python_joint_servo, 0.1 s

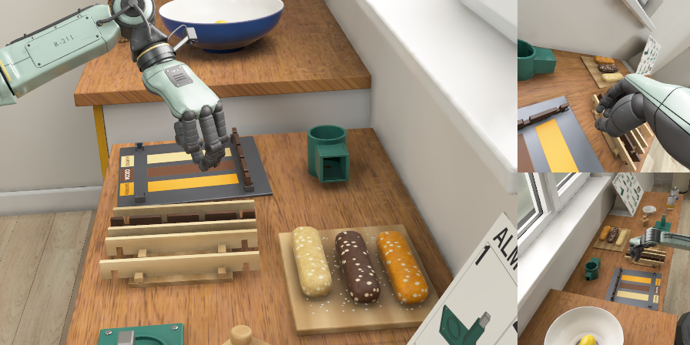R joints -10 6 101 -39 -93 69, 572 -41 893, 5 -4 -100, 42 -91 6, 11, tips 19 41 149, 30 71 150, 8 71 150, -14 48 80. Torso joints 735. Camera 384 -1215 1433, 21 88 -44, 97 -25 -4
arm.servo_j([-0.176, 0.107, 1.766, -0.674, -1.621, 1.201])
arm.gripper.move(0.011)
arm.move_thumb(0.019, 0.041, 0.149)
arm.move_index(0.030, 0.071, 0.150)
arm.move_middle(0.008, 0.071, 0.150)
arm.move_ring(-0.014, 0.048, 0.080)
torso.move(0.735)

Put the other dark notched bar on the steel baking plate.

arm.servo_j([-0.154, 0.128, 1.745, -0.709, -1.718, 1.298])
